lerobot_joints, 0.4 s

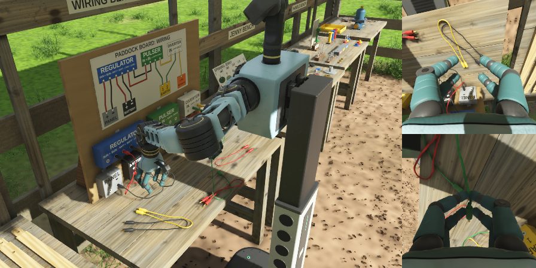R joints 66 24 -106 109 59 -75 70, 320 -31 115, 1 0 -100, 92 40 1, 0, tips 19 -8 129, 19 7 129, -19 12 130, -19 -11 130. L joints 69 109 -92 134 78 -66 -72, 296 402 236, 7 -1 -100, 17 99 0, 35, tips 19 26 131, 19 -26 131, -19 -26 131, -19 26 131. Torso joints 857. Base. Camera -411 1101 992, 50 -71 -49, -82 -57 -2
{"right_j1.pos": 66.0, "right_j2.pos": 23.6, "right_j3.pos": -106.2, "right_j4.pos": 108.9, "right_j5.pos": 59.2, "right_j6.pos": -74.8, "right_j7.pos": 69.6, "right_grip.pos": 0, "right_thumb_x.pos": 18.7, "right_thumb_y.pos": -7.6, "right_thumb_z.pos": 128.8, "right_index_x.pos": 18.6, "right_index_y.pos": 6.8, "right_index_z.pos": 129.0, "right_middle_x.pos": -18.6, "right_middle_y.pos": 12.2, "right_middle_z.pos": 130.4, "right_ring_x.pos": -18.6, "right_ring_y.pos": -11.4, "right_ring_z.pos": 130.2, "left_j1.pos": 69.0, "left_j2.pos": 108.5, "left_j3.pos": -91.6, "left_j4.pos": 133.5, "left_j5.pos": 78.1, "left_j6.pos": -66.4, "left_j7.pos": -72.4, "left_grip.pos": 32, "left_thumb_x.pos": 18.5, "left_thumb_y.pos": 25.8, "left_thumb_z.pos": 131.2, "left_index_x.pos": 18.6, "left_index_y.pos": -25.8, "left_index_z.pos": 131.1, "left_middle_x.pos": -18.6, "left_middle_y.pos": -26.1, "left_middle_z.pos": 131.0, "left_ring_x.pos": -18.6, "left_ring_y.pos": 26.1, "left_ring_z.pos": 131.0, "t1.pos": 856.6, "forward.pos": 0.0, "left.pos": 0.0, "turn_left.pos": 0.0}

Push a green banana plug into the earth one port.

{"right_j1.pos": 77.1, "right_j2.pos": 14.1, "right_j3.pos": -94.8, "right_j4.pos": 100.1, "right_j5.pos": 75.8, "right_j6.pos": -84.5, "right_j7.pos": 52.9, "right_grip.pos": 0, "right_thumb_x.pos": 18.6, "right_thumb_y.pos": 6.8, "right_thumb_z.pos": 121.9, "right_index_x.pos": 18.6, "right_index_y.pos": -15.7, "right_index_z.pos": 115.8, "right_middle_x.pos": -18.6, "right_middle_y.pos": -15.0, "right_middle_z.pos": 115.7, "right_ring_x.pos": -18.6, "right_ring_y.pos": 15.8, "right_ring_z.pos": 115.7, "left_j1.pos": 69.0, "left_j2.pos": 108.7, "left_j3.pos": -91.6, "left_j4.pos": 133.7, "left_j5.pos": 78.0, "left_j6.pos": -66.3, "left_j7.pos": -72.4, "left_grip.pos": 32, "left_thumb_x.pos": 18.5, "left_thumb_y.pos": 25.5, "left_thumb_z.pos": 131.2, "left_index_x.pos": 18.6, "left_index_y.pos": -25.8, "left_index_z.pos": 131.0, "left_middle_x.pos": -18.6, "left_middle_y.pos": -25.8, "left_middle_z.pos": 130.8, "left_ring_x.pos": -18.6, "left_ring_y.pos": 25.7, "left_ring_z.pos": 130.8, "t1.pos": 856.8, "forward.pos": 0.2, "left.pos": 0.0, "turn_left.pos": 0.0}
